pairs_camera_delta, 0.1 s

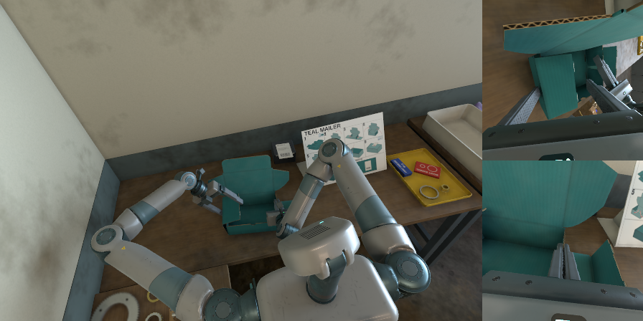R 168 197 1252, -3 -28 96, 99 -14 -1, 2. L -49 210 1199, 67 50 54, 74 -50 -45, 111. Base. Camera 1101, -11 -70 -71

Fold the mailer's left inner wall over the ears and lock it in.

R: position x=+0 y=+5 z=+6 rotation rx=+0.6 ry=-0.2 rz=-0.4 grip=-2 | L: position x=+7 y=-1 z=+0 rotation rx=+0.0 ry=+0.3 rz=-0.2 grip=-1 | base forward=+0 left=+0 turn_left=+0.0
